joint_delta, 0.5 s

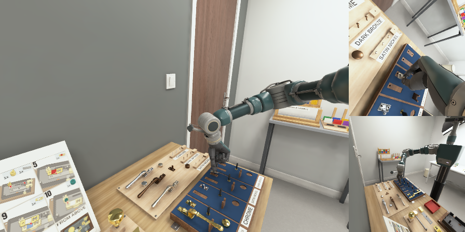R joints 59 61 -84 101 68 -95 143, 422 -298 56, -12 34 -93, -26 -92 -30, 0, tips 16 39 125, 17 54 126, 7 44 65, -10 42 57, -22 41 52. Torso joints 837. Base. Camera 302 313 484, 45 -84 -30, -88 -48 1

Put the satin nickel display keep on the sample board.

R492478492482480489532501t502509497i501490497m500500500r500500500l501499501 B500500500
